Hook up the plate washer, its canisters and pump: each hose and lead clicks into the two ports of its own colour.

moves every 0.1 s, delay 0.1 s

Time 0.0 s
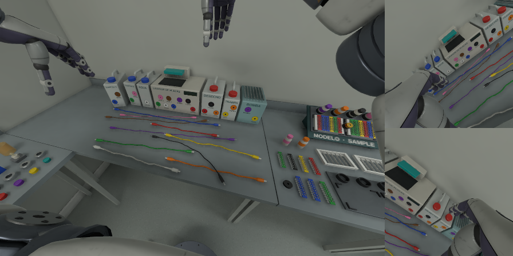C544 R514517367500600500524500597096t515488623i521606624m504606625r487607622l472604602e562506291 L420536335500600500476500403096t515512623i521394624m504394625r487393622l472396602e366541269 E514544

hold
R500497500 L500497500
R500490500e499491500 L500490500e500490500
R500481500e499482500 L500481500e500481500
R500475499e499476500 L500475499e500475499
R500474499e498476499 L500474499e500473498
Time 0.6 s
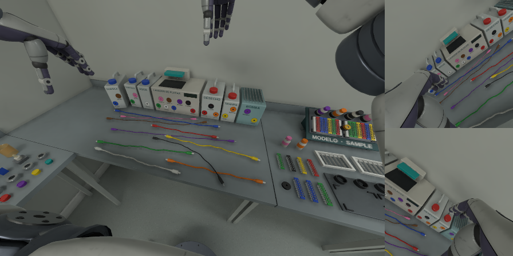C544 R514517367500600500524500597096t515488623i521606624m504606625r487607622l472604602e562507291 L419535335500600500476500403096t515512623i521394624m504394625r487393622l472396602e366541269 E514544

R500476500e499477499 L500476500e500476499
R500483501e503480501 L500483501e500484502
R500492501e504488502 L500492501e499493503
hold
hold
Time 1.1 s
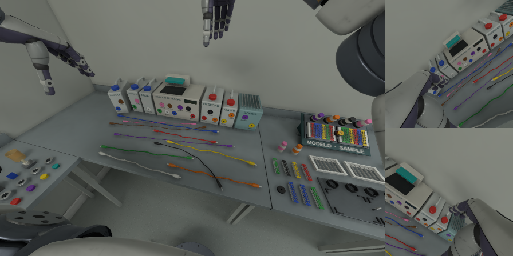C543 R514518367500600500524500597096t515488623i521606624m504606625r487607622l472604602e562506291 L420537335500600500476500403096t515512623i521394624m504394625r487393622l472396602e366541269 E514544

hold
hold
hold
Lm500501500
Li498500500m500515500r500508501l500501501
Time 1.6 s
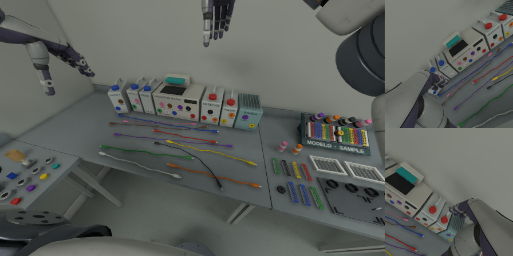C543 R514517367500600500524500597096t515488623i521606624m504606625r487607622l472604602e562506291 L420536335500600500476500403096t515512623i521394624m504394625r487393622l472396602e366541269 E514544

Li496500500m500547485r500538496l502520507
Li495500500m501555465r502563471l505552498
Lm502543453r502555450l507563471
Li498500500m502519463r502528451l505543452
Lr501505472l502514460
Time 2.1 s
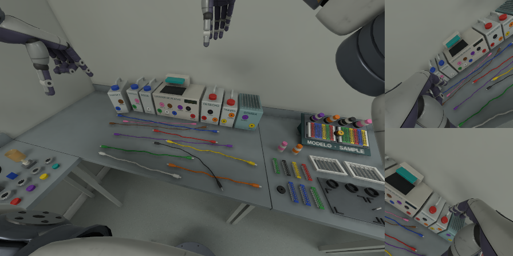C543 R514517367500600500524500597096t515488623i521606624m504606625r487607622l472604602e562506291 L420536335500600500476500403072t515512623i516396624m505454585r489459585l478457590e366541269 E514544

Ll500500482
Lr500499497
Rm500499500 Lr500500498l501500498
Ri498500500m500485500r500492501l500499501
Ri496500500m500453485r500462496l502480507
Ri495500500m501445465r502437471l505448498
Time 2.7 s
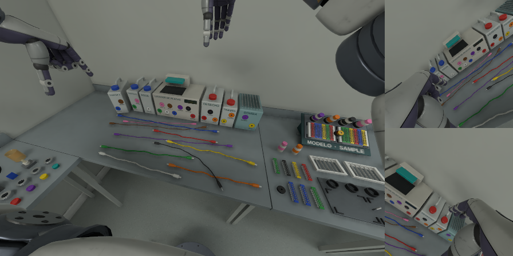C543 R514517367500600500524500597096t515488623i521606624m504603625r487605622l472604602e562506291 L420536335500600500476500403071t515512623i516395624m506457574r490460566l479461560e366541269 E514544

Rm502457453r502446450l507437471
Ri498500500m502481463r502472451l505457452
Rr501495472l502486460
Rl500500482
Rr500501497
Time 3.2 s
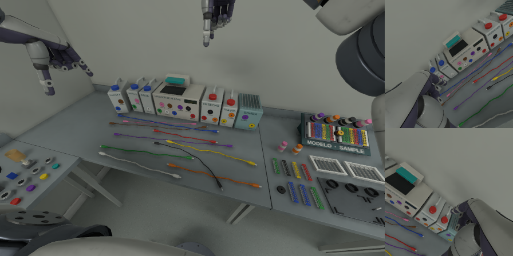C543 R514517367500600500524500597072t515488623i516605624m506544576r490540570l478538565e562506291 L420536335500600500476500403071t515512623i516395624m506457574r490460566l479461560e366541269 E514544

Rr500500498l501500498 L500501501
L498506504499497499500
L495514509499493498500
L493525516498488496500
L493536522497484495500
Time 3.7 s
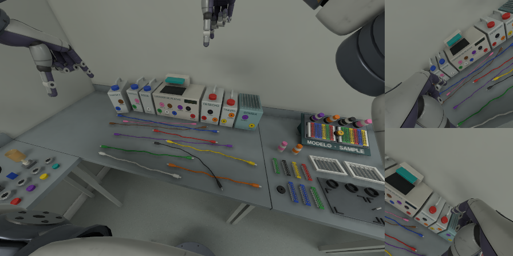C543 R514517367500600500524500597072t515488623i516605624m506543574r490540566l479539560e562506291 L419539336501600499480500402071t515512623i516395624m506457574r490460566l479461560e366543270 E514544

L494546527496481494500
L498552530497479493500e504536515
L505558531498478493500e508541519
L515559531499479494500e513544525
L523559530500481495500e516542525
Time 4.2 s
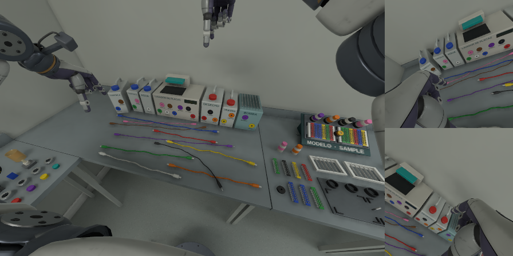C543 R514518367500600500524500597072t515488623i516605624m506543574r490540566l479539560e562506291 L418562350513599496512495401071t515512623i516394624m506457574r490460566l479461560e368560276 E514544

L531554527502483495500e519539525
L538549524504484495500e522537525
L541540519505487496500e522531524
L541532515506490496500e522526522
L537524510506493497500e520520518
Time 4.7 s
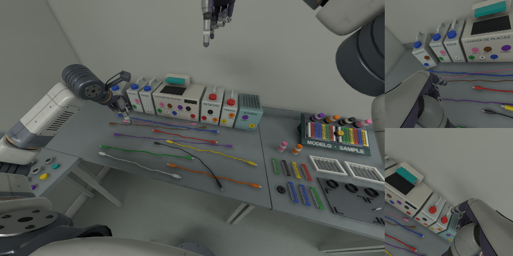C544 R514517367500600500524500597072t515488623i516605624m506543574r490540566l479539560e562506291 L434588363522597505540495408071t515512623i516394624m506457574r490460566l479461560e377579289 E514544

L531517507505496497500e517515514
L522510504504497498500e512509510
L512505502
hold
L501500500
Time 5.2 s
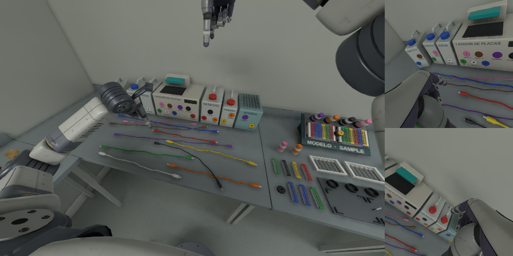C544 R514517367500600500524500597072t515488623i516605624m506543574r490540566l479539560e562506291 L447596367525596514547500412071t515512623i516394624m506457574r490460566l479461560e384586295 E514544

hold
hold
R505504498500501500500t500503501i500497501e509498498 Lt500497501i500503501
R511509495500502501500t500512501i499489501e519496495 Lt500488501i500511501
R521516491501504502500i499489501e534500495 Li500511501
R530522488501506503500t500512500i500487497e544506495 L500500500t500488500i500513497
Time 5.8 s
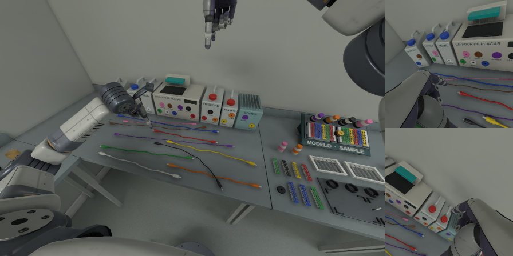C544 R516519366500600500526500597066t515491624i515601625m506543574r490540566l479539560e566506290 L448596367526596514547500412065t515508624i516399625m506457574r490460566l479461560e385586296 E514544

R538529485501508503500t500509496i500488489 Lt500491496i499513489
R543533483500509503500t500511490i501486483 Lt500489490i500514483
R545535481500509503500t501512483i501489486 Lt501488483i501511486
R545535481501509504500t500509486i501490493 Lt501491486i502510493
R544535481501509504500t500511491i501490498e549519481 Lt501489491i502510498
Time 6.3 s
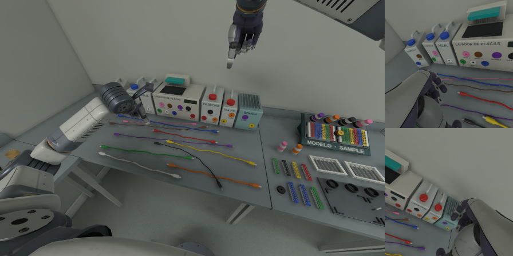C544 R534533358495600503538500592035t516511615i516578610m506543574r490540566l479539560e591512287 L448596367526596514547500412034t516488615i516422610m506457574r490460566l479461560e384586295 E514544

R545535481501510503500t501511497i501495500e545518478 Lt500489497i500505500
R545535480501510503500t502510499i501495500e543519475 Lt500490499i500505500
R545536481502510503500t500501499i500497499 Lt500498500i500503500
R545535481502509503500t500509496i502487494m500500497r500500498l500501498 Lt500501500
R545536481501509503500t500498500i500498500m500501500r501500500l500501500 Lt500501500
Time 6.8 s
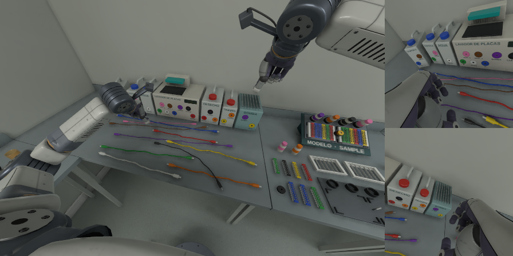C543 R556551349489599508553499585016t517525606i517568608m506543574r490540566l479539560e614522276 L448596367526596514547500412015t517475607i517432608m506457574r490460566l479461560e385586296 E514544

R545535481501509503500t501501501m500500501r500500501 Lt500497500
R545535481502510503500t501502500i500498501m500500501r500500501l500500501 Lt500498499i500503499
R545535481503510503500t501514495i502487494m500500497r500500497l500500498 Lt501493498i502508497m500500498r500500498l500499498
R545536480502510502500t500501500i500502500m500501500r500501500l500499500 Lt501498499i501503499m500499500r501500500l500499500
R545535480502509502500t500496502m500500501r500500501 Li500498501r500500501
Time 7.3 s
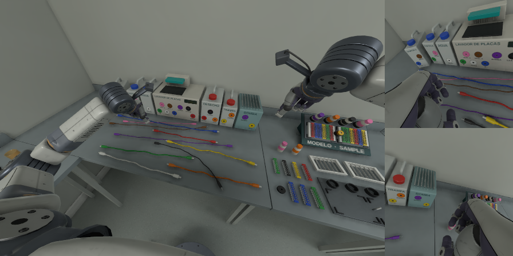C544 R579569340485598513567500575006t518531605i518560606m506543573r490540565l479540559e631536259 L448596367526596514547500412012t517473606i518436607m506457574r490460566l479461559e385586295 E514544

R544535481502509502500m500500502 Lt500502501r500500501l500500501
R544535481503509503500 Li499497501
R544535481503510503500
R540531482503509502500
R534527485502507501500
